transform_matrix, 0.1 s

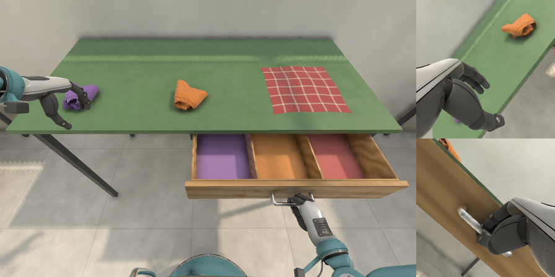R 334 -260 711, 58 5 -81, 81 7 59, 0, tips 17 46 122, 22 54 125, 8 49 124. L 500 344 932, 0 0 -100, -97 25 0, 55, tips 15 -12 125, 21 -82 125, 4 -82 125. Base. Head 0 54. Camera 168 0 1287, 58 0 -81, 0 -100 0
right matrix: -0.091 0.807 0.584 0.334 0.996 0.074 0.053 -0.260 0.000 0.586 -0.810 0.711; gripper: 0.000; thumb: 0.017 0.046 0.122; index: 0.022 0.054 0.125; middle: 0.008 0.049 0.124
left matrix: -0.254 -0.967 0.002 0.500 -0.967 0.254 -0.004 0.344 0.004 -0.003 -1.000 0.932; gripper: 0.055; thumb: 0.015 -0.012 0.125; index: 0.021 -0.082 0.125; middle: 0.004 -0.082 0.125
base: 0.000 0.000 0.000
head: 0.000 0.948

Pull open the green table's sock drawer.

right matrix: -0.094 0.806 0.585 0.299 0.996 0.076 0.055 -0.260 0.000 0.587 -0.809 0.713; thumb: 0.019 0.073 0.106; index: 0.019 0.031 0.112; middle: 0.005 0.040 0.119
left matrix: -0.254 -0.967 0.002 0.499 -0.967 0.254 -0.004 0.344 0.004 -0.003 -1.000 0.933
